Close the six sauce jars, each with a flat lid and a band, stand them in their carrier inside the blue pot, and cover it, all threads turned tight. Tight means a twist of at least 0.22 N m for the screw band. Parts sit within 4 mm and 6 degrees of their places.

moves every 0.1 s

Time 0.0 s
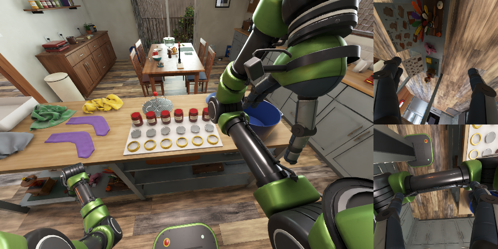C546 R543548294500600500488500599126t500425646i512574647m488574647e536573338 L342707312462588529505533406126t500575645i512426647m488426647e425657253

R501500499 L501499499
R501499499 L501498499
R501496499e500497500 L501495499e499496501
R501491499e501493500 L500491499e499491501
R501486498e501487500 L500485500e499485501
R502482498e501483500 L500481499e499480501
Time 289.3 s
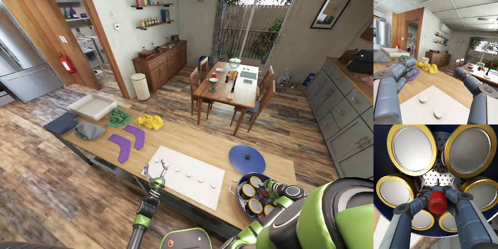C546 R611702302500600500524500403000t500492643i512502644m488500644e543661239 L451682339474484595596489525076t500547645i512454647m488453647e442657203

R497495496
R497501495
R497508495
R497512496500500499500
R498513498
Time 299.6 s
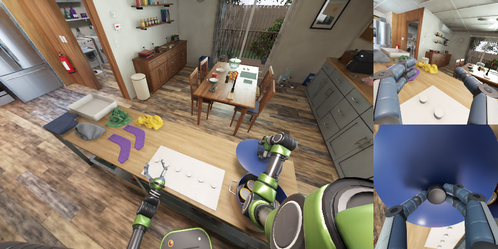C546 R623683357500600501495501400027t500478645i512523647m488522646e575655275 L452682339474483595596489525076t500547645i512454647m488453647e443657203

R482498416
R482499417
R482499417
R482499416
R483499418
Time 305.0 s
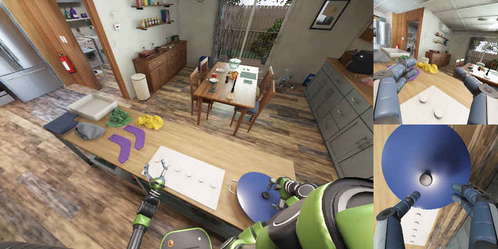C546 R609675294500600498496498400061t500460646i512538647m488539647e543661240 L452682340474483595596489525076t500547645i512454647m488453647e443657204

done
